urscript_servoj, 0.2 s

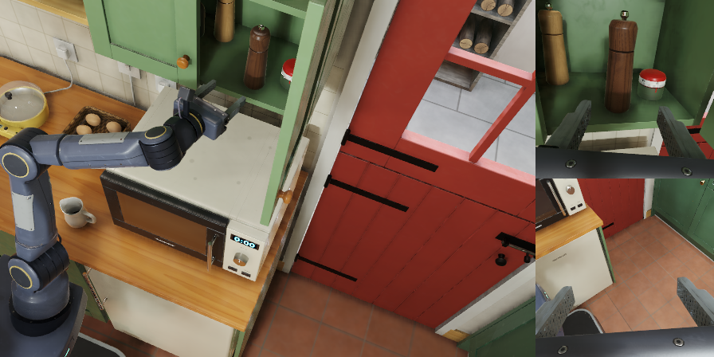R joints -2 -12 -17 84 26 88 105, 371 -281 1355, 41 65 -64, 85 -53 1, 110. L joints -7 -1 -12 68 85 -70 65, 383 600 1523, 20 97 -13, 98 -20 0, 70. Torso joints 577. Camera 649 -112 2327, -10 55 -83, 93 35 12
servoj([-0.0355, -0.2027, -0.3036, 1.4620, 0.4537, 1.5433, 1.8318]) # right
rq_move(0) # right
servoj([-0.1250, -0.0257, -0.2077, 1.1872, 1.4806, -1.2216, 1.1407]) # left
rq_move(92) # left
set_torso([0.577])

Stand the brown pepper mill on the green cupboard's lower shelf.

servoj([-0.1519, -0.0352, -0.1749, 1.2116, 1.4561, -1.2834, 1.1493]) # left
